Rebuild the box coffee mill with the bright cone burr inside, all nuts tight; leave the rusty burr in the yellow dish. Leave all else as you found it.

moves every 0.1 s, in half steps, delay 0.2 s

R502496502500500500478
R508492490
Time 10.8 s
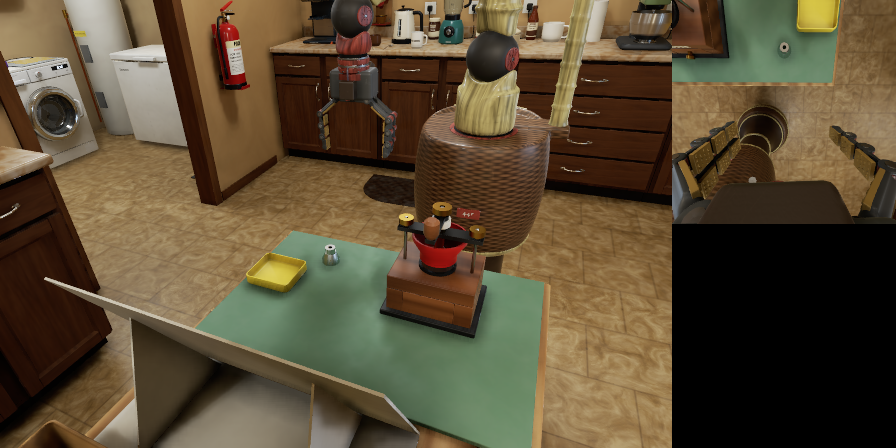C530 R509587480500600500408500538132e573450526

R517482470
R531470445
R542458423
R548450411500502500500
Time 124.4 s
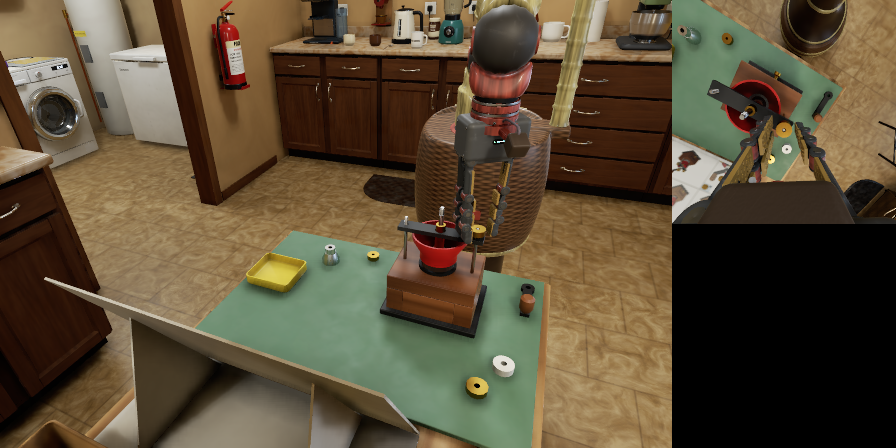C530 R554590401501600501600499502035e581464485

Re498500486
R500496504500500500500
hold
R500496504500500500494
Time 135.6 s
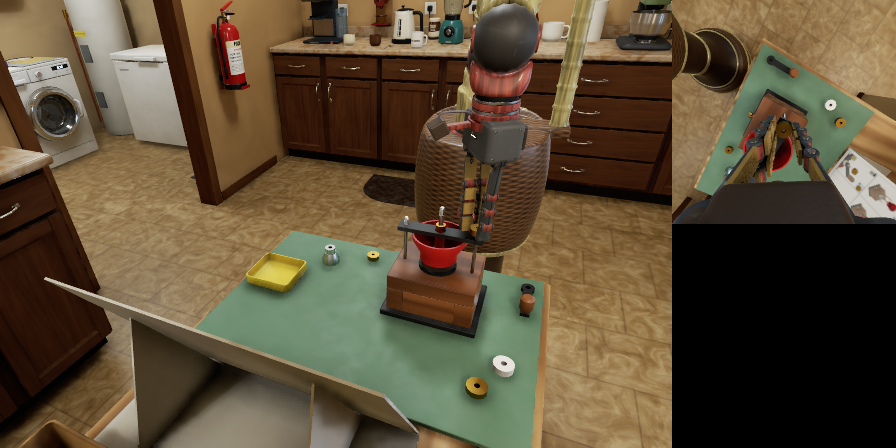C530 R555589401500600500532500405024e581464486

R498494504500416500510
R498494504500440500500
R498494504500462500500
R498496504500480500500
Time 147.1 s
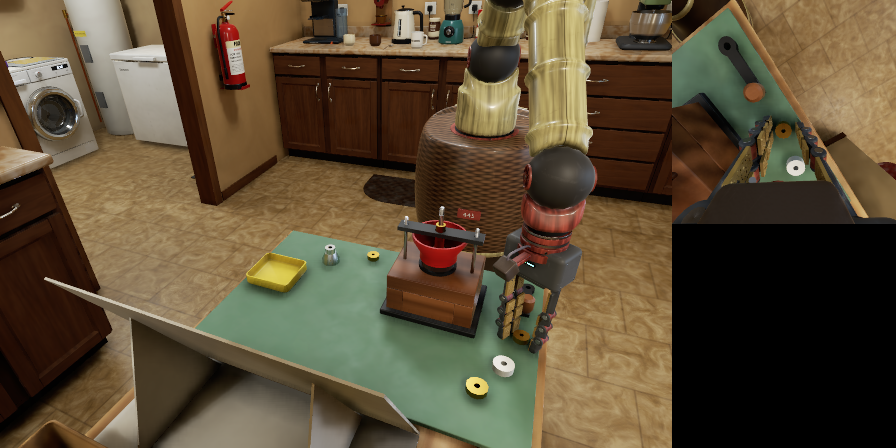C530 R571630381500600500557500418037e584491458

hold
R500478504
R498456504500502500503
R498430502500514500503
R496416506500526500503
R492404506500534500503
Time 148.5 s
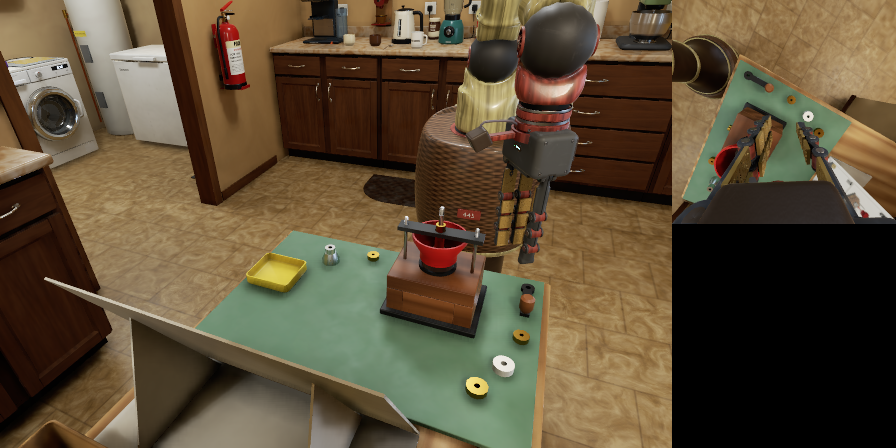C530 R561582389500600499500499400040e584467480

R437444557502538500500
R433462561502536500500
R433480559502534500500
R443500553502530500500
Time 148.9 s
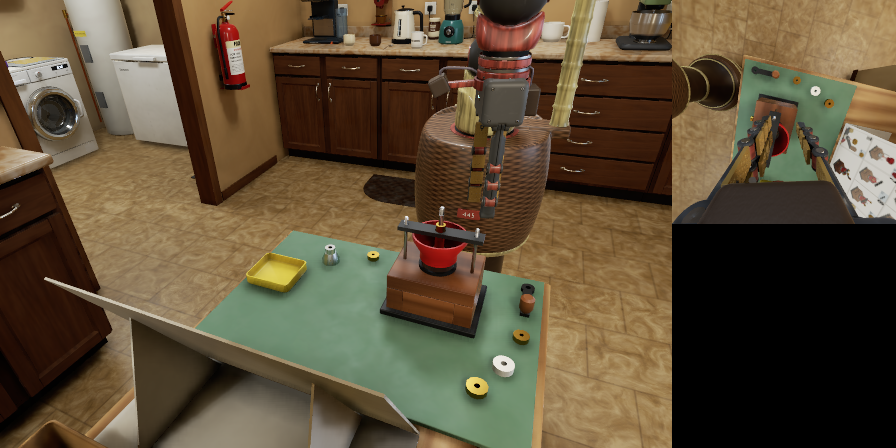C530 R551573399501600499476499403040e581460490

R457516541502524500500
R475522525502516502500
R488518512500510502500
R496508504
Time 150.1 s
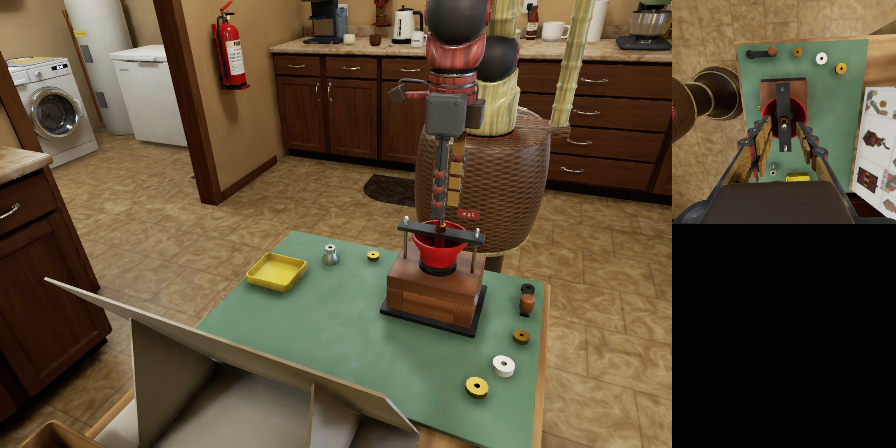C530 R541587407501600500457501410040e576462490

R500528504
R500512504
hold
hold
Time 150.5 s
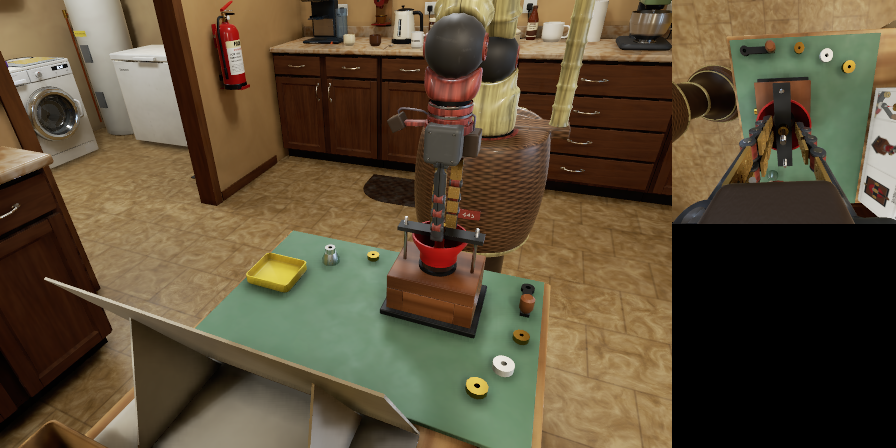C530 R541593408501600500457500410029e575465488

Re496498490
hold
hold
R500476502
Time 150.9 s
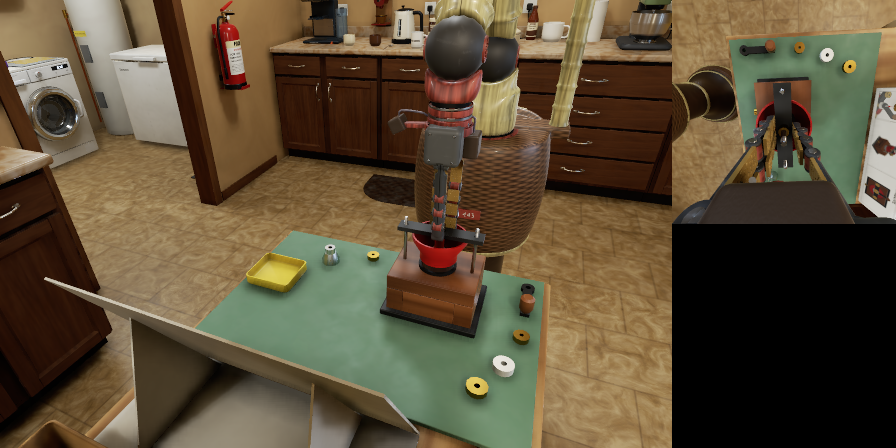C530 R541593408500600500457500410026e575464487

R500454502
R498432502
R498426504
R494426500
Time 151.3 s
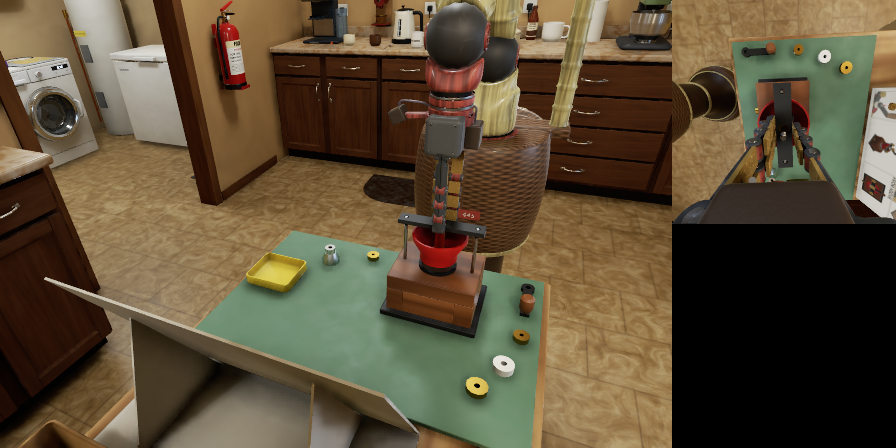C530 R541586408500600500457500410025e576462490

R486438498
R464466493500500500500
R440490485
R418518478
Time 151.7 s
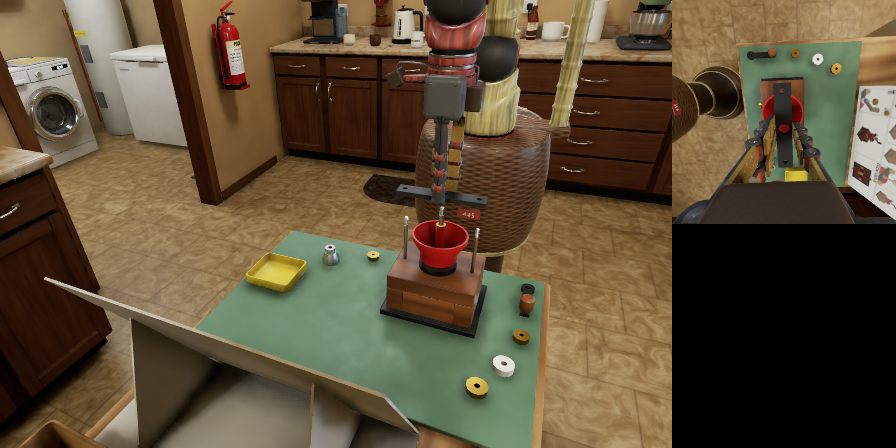C530 R538574407500600500457500410025e576459493

R407538476
R408554478
R412558480
R418564482
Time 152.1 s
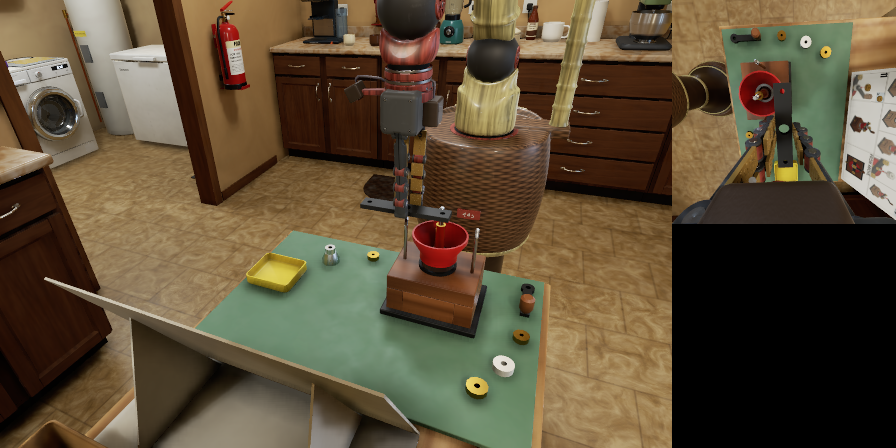C530 R520581401501600501457501410025e566468484

R422568482
R426576482
R430580481
R436586483
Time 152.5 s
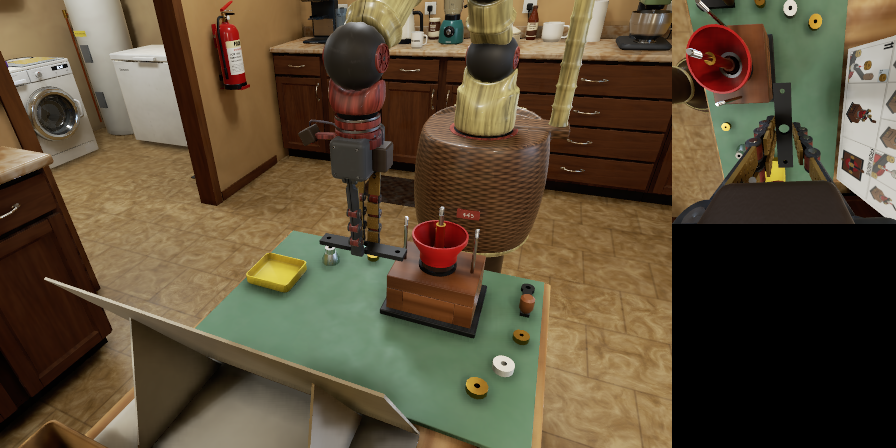C530 R501598396501600500457501410025e554480476

R444588485
R456590489
R468586493
R482576496
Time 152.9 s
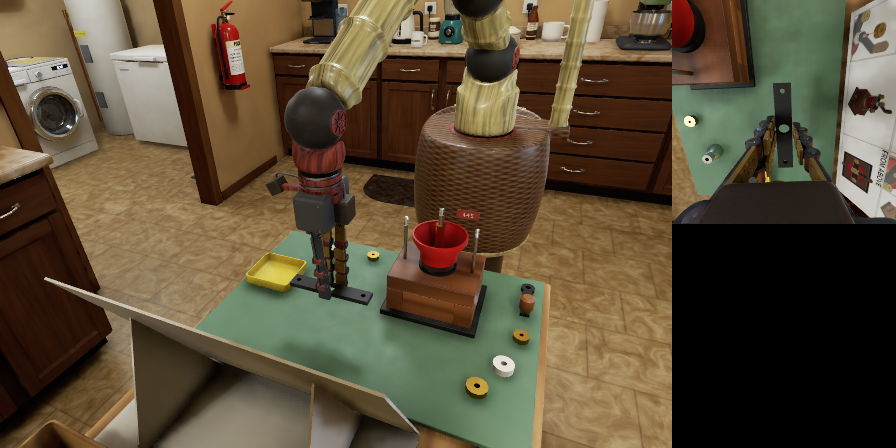C530 R491615393501600500457501410025e544496469

R492560498498500502513
R500540500
R504524502
R504510502
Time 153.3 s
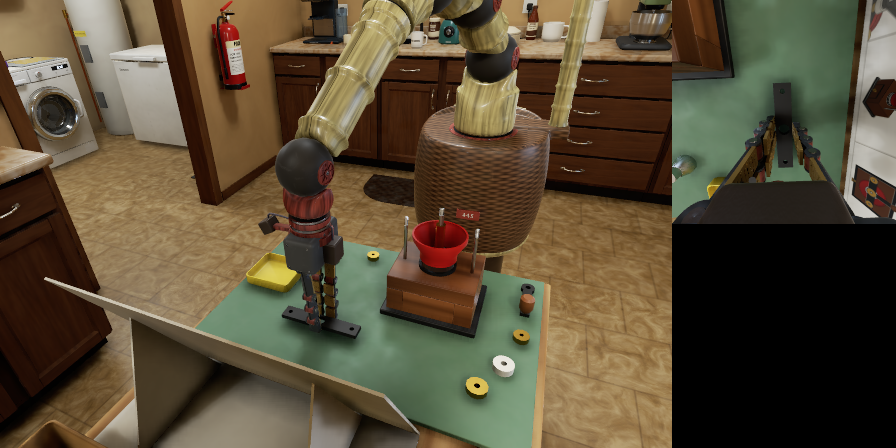C530 R487629392501600500457500410025e541505466

hold
hold
hold
hold
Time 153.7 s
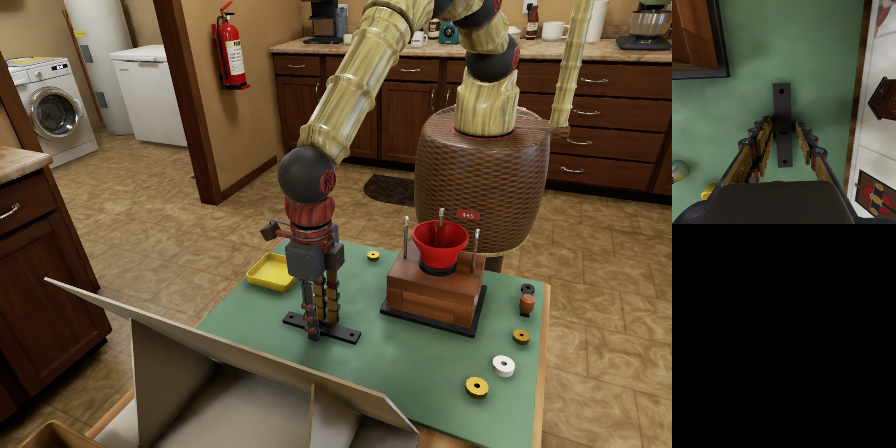C530 R488630392500600500457500410039e541506465

R504476502500500500540
R504450504500500500540
R510414504500500500540
R520396508500500500540
R532386507500500500540
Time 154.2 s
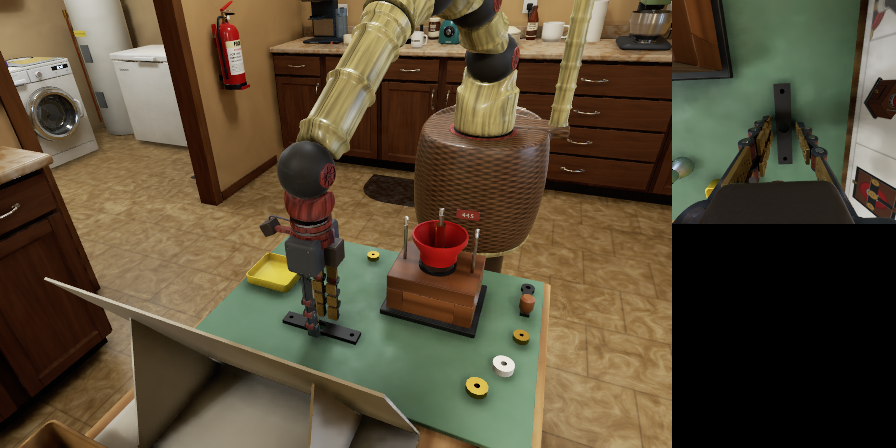C530 R488624392500600500457500410039e542500467

R544388513500500500540
R558396517502500500540
R570404521502500498540
R580414522502500498540
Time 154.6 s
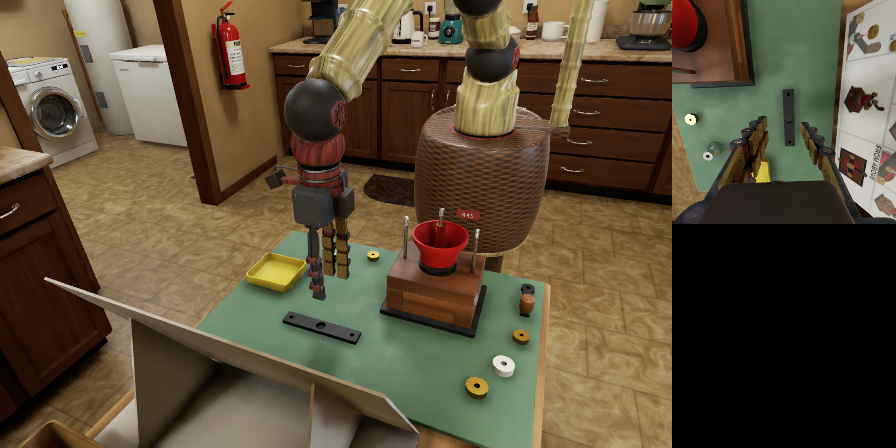C530 R496599395500600499457499410066e551485474

R587422526500500498532
R597432528
R601442530
R605452530
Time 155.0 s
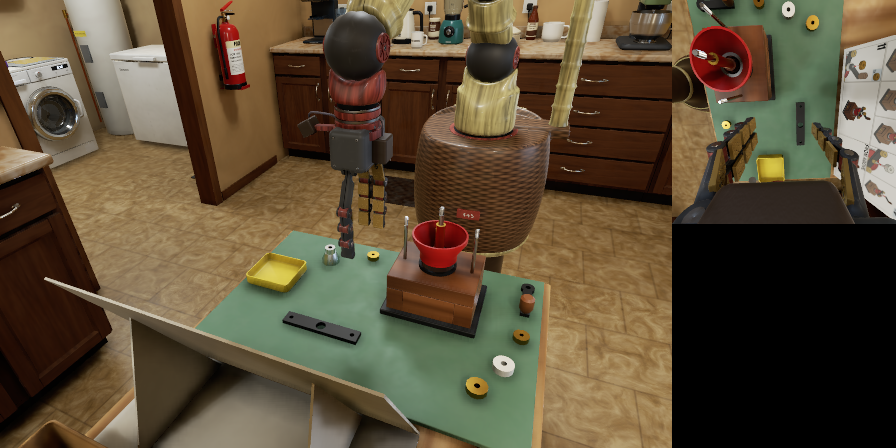C530 R511585399500600499457499410097e563470483

R603466530
R591484526
R574498522
R548510515502500498500
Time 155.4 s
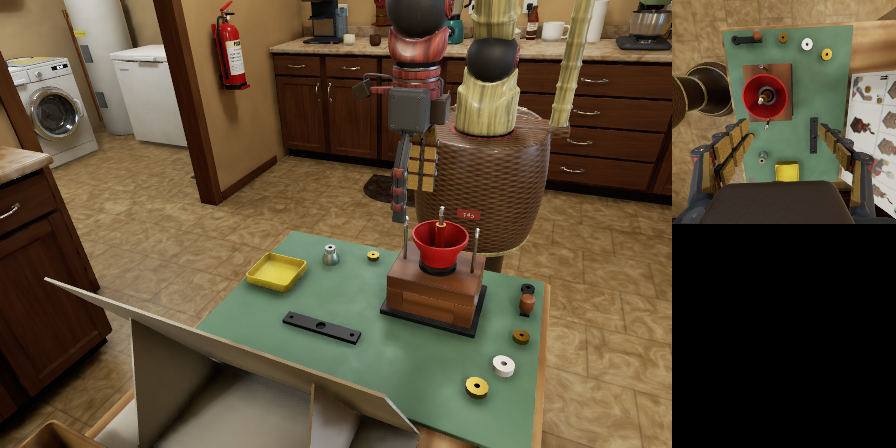C530 R532577405500600499457499410107e574461491

R524514509
R506510504
hold
hold
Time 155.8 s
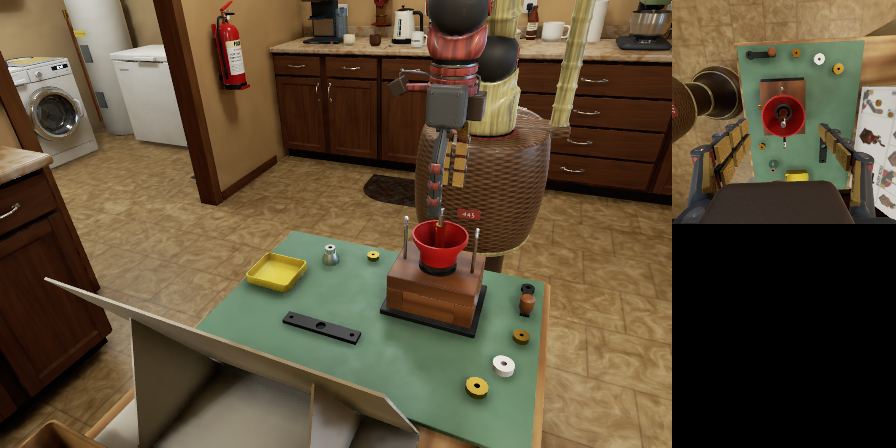C530 R541579408500600500457500410107e577460492

R500496504
hold
hold
R498514504
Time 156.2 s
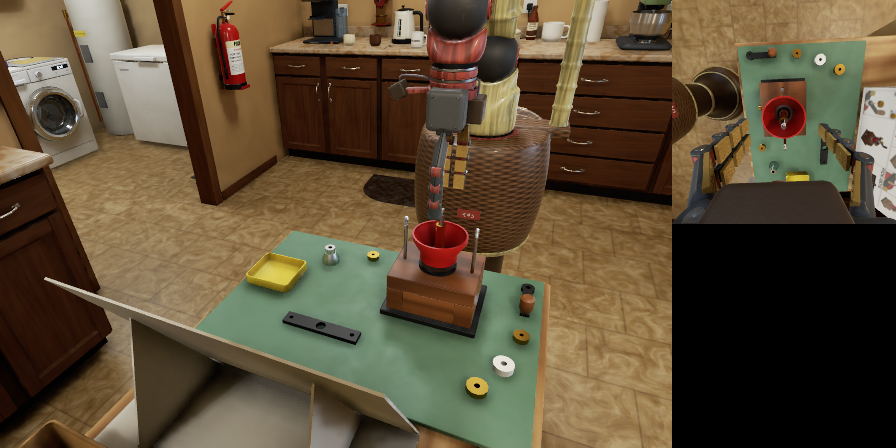C530 R541579407501600500457500410107e577460492

R498532504
R500550504
R500556502
R500554504
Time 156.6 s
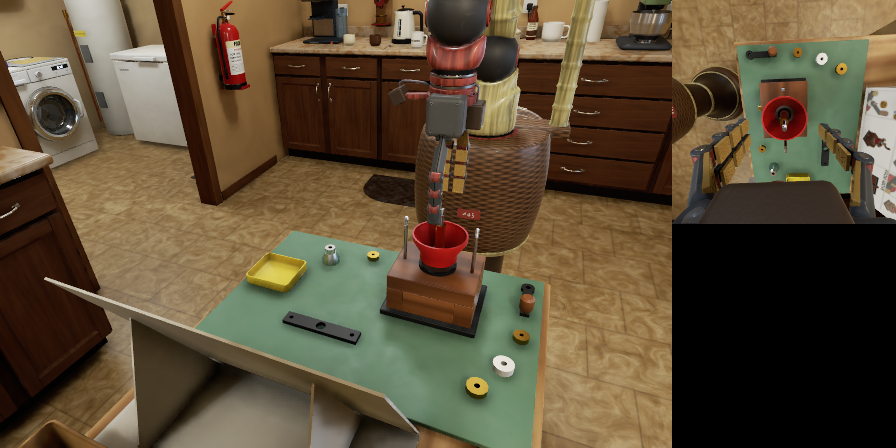C530 R541584408501600500457500410107e576462490

R500546504500500500479
R498532502
R500520502
R500508502
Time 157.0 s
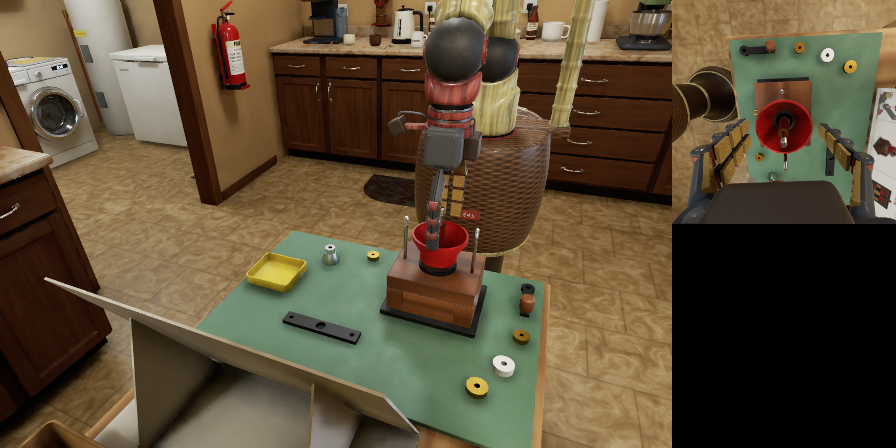C530 R541595408501600501457501410107e574466486

hold
hold
R498496504
hold
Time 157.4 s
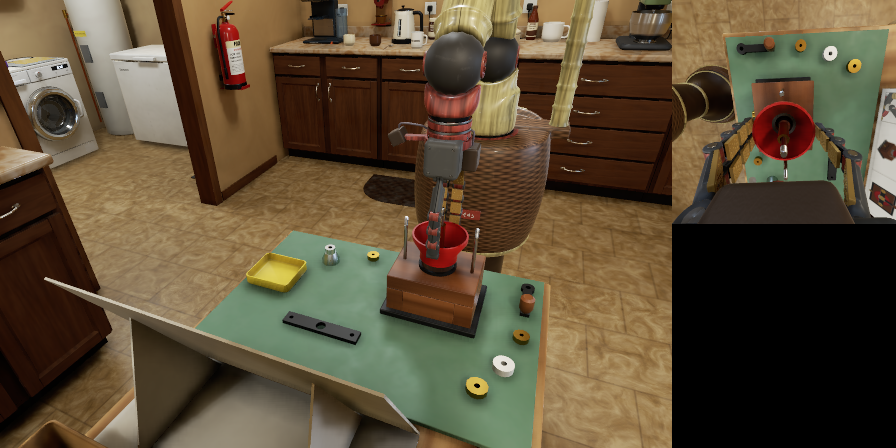C530 R541597408501600500457501410093e574466485

hold
R500476502498500500490
R500454502
R498432502
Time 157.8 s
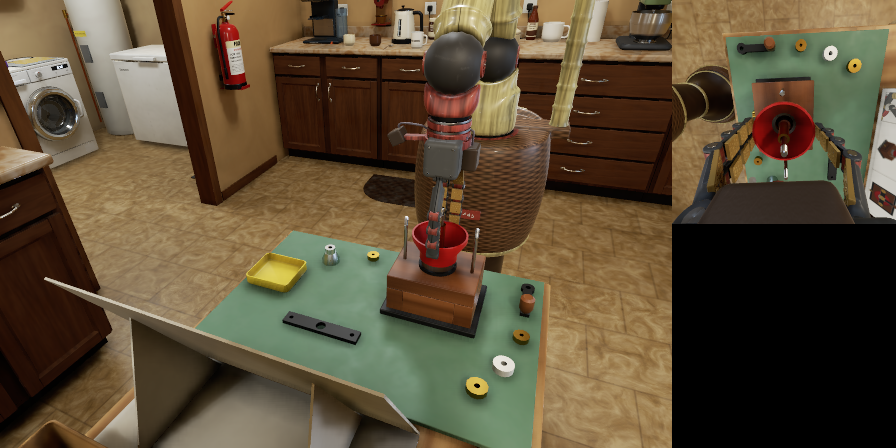C530 R541597408501600500457501410092e574466486

R498424504
R498420502
R498420500
R500424502502500500500
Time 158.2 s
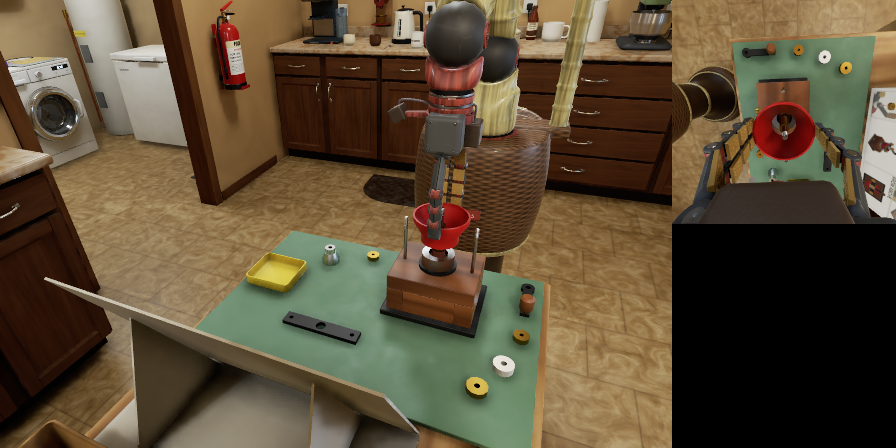C530 R541584408501600499457500410092e577461492

R498426502
R486436504
R468452509
R440484515
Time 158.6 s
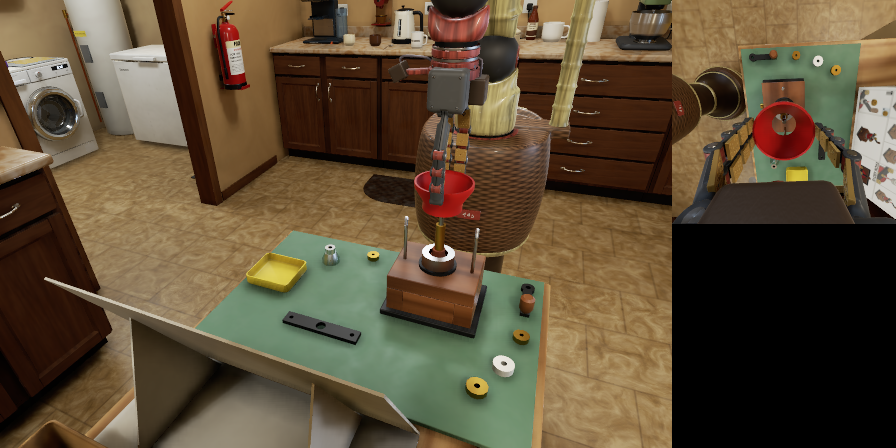C530 R540568408500600500457500410092e578457496

R416514518
R406540518
R408556518
R418570518
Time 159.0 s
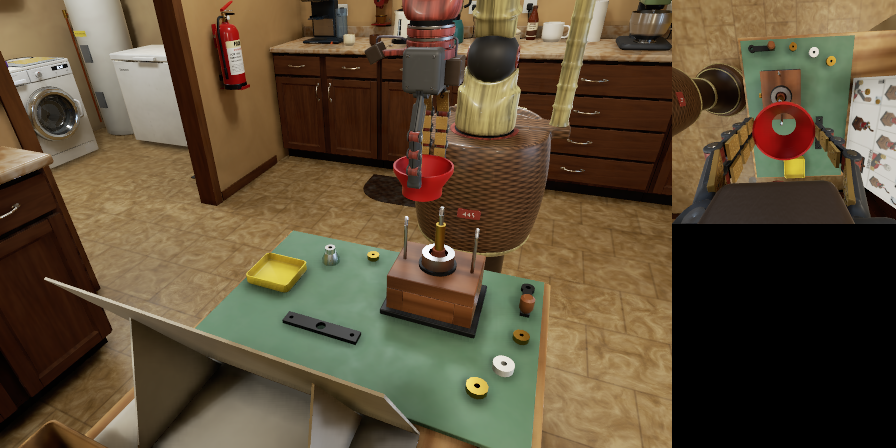C530 R525570410502600500457501410092e571459494

R426578520
R436586515
R442590511
R452598511
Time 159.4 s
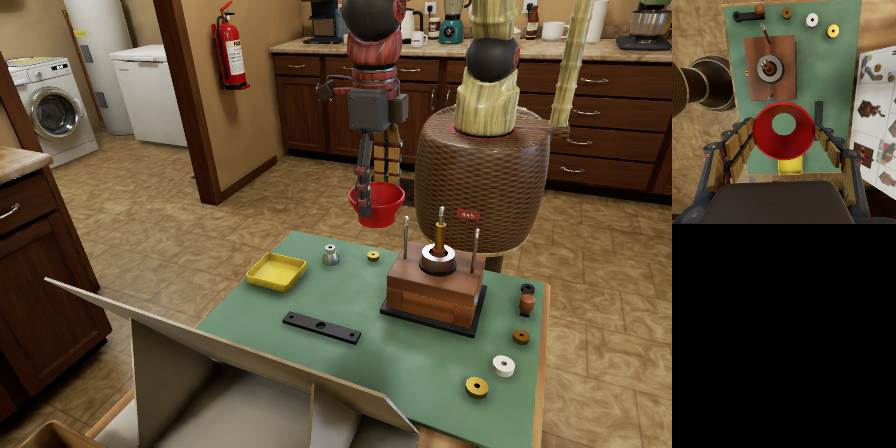C530 R509586413501600500457501410092e561467489

R462600509
R474600509
R484596506
R492580504
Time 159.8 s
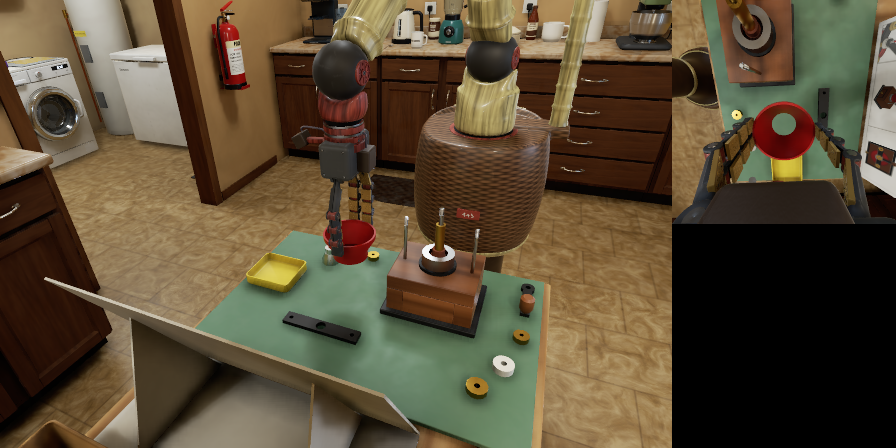C530 R501604414501600500457501410092e552478483

R498562502498500502515
R502542502
R504526502
R502508500
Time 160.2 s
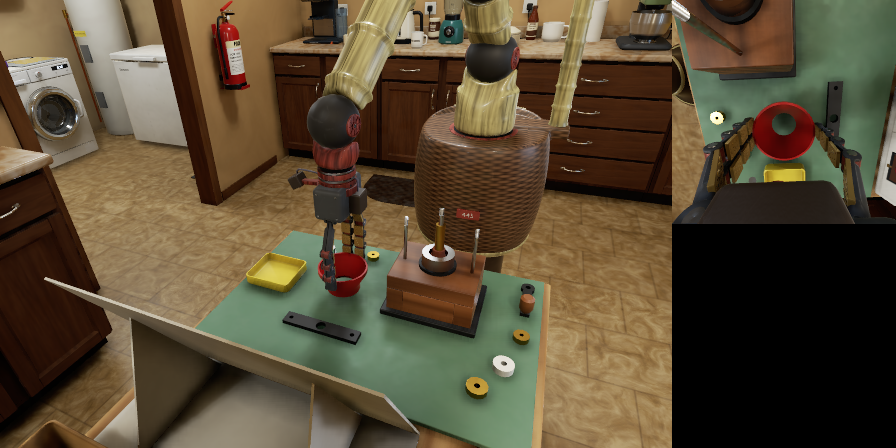C530 R499621415501600500457500410092e548485479

R504500502
hold
hold
hold
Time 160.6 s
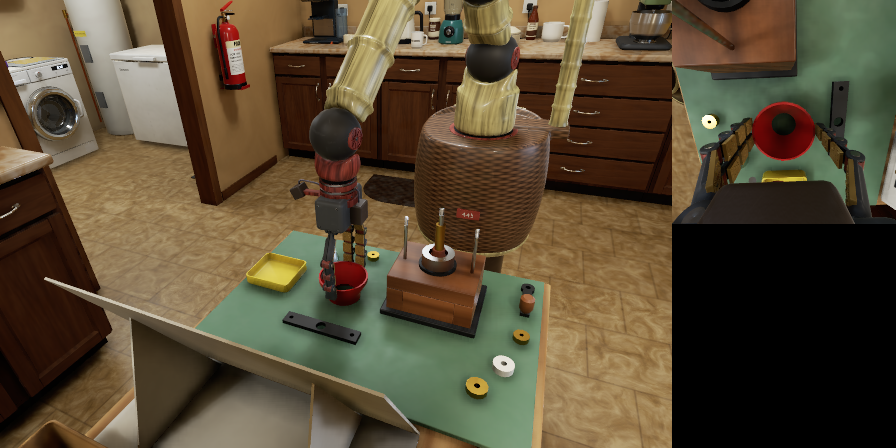C530 R499623415500600499457500410104e548486479

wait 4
R504496502
hold
hold
hold
